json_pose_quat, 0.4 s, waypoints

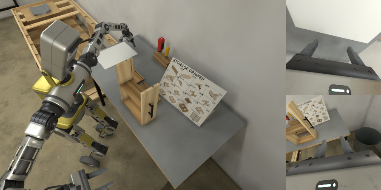R 431 -369 321, 62 64 -46, 72 -70 0, 45. L 123 830 46, 21 28 -94, -79 61 0, 95. Base. Camera 596 -438 1001, -16 58 -80, 96 27 0
{"right": {"position": [0.431, -0.369, 0.321], "rotation": [0.203, -0.787, -0.331, -0.480], "gripper": 0.045}, "left": {"position": [0.123, 0.830, 0.046], "rotation": [0.156, -0.436, 0.883, 0.079], "gripper": 0.095}, "base": [0.000, 0.000, 0.000]}

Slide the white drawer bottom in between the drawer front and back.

{"right": {"rotation": [0.204, -0.786, -0.334, -0.479]}, "left": {"position": [0.123, 0.830, 0.016]}}
